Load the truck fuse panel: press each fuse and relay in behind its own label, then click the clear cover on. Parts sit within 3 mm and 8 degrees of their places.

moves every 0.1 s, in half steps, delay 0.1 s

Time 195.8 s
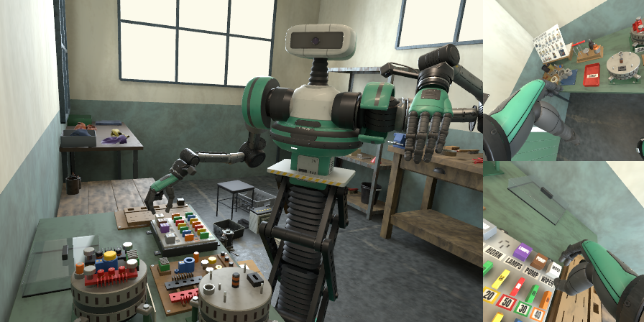C513 R427614541497600500409497459036t515521624i524572626m507571625r490540565l479539559e512571609 L589526419501600500549499587096t515512623i521394624m504394625r487393622l472396602e673506475

R506500536499464499500
R507502543500464500500
R508500547500464500500e494444547
R508500547500462500500e500456533
R507500546500462500500e505468523
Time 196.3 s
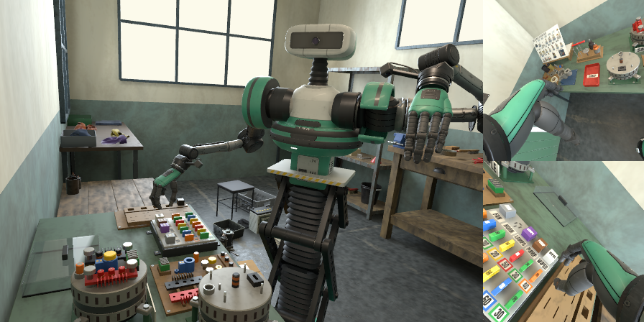C513 R428613551497600499426497433036t515521624i524572626m507571625r490540566l479539559e510557623 L589526419501600500549499587096t515512623i521394624m504394625r487393622l472396602e673506475

R507500546500462500500e507476516
R508500544500464500500e507488507
R508500544500464500500e508498500
R506500544500462500500e506508495
R506500544500462500500e503512492
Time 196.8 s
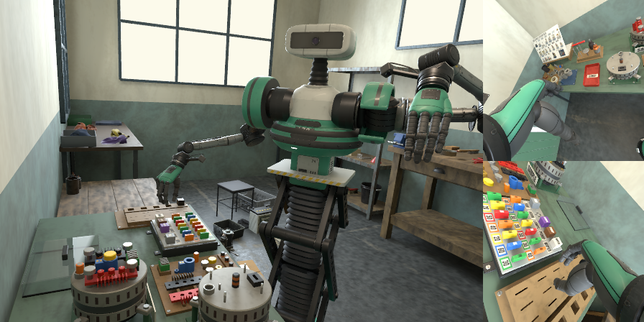C513 R430613563498600499452498412036t515521624i524572626m507571625r490540566l479539559e512552627 L589526419501600500549499587096t515512623i521394624m504394625r487393622l472396602e673506475

R507500546500462500500e499516490
R507500546500462500500e496516490
R506500544500462500500e492516488
R506498544500462500500e488514490
R507500546500462500500e483504497
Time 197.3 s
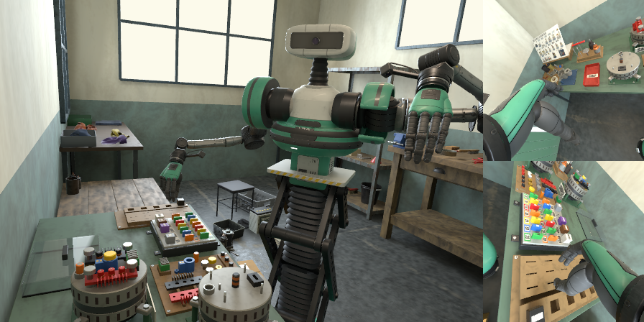C513 R432613575499600498484498401036t515521624i524572626m507571625r490540566l479539559e512555624 L589526419501600500549499587096t515512623i521394624m504394625r487393622l472396602e673506475

R506500547501462501500e479502498
R506498547501462501500e479504495
R506500544501464499500e477498499
R506500541501464499500
R506500538501464499500
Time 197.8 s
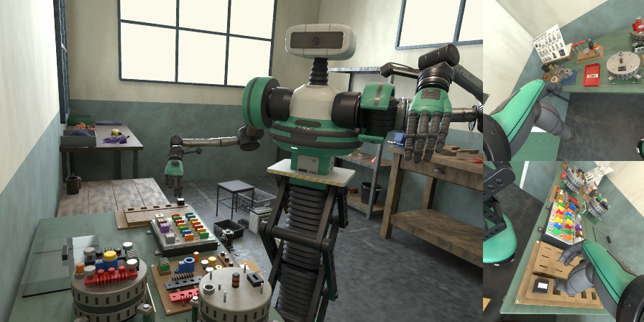C513 R435612587500600498521498402036t515521624i524572626m507571625r490540566l479539559e506556623 L589526419501600500549499587096t515512623i521394624m504394625r487393622l472396602e673506476

R505504534500470500500
R505512526500478500500
R502524517501488501500
R501532510
R501524504
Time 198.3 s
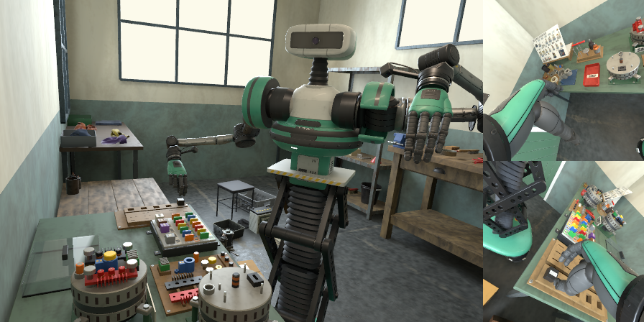C513 R436615594500600498541498409036t515521624i524572626m507571625r490540566l479539559e502554624 L589526419501600500549499587096t515512623i521394624m504394625r487393622l472396602e673506476

R501512501
hold
hold
R499500499
hold
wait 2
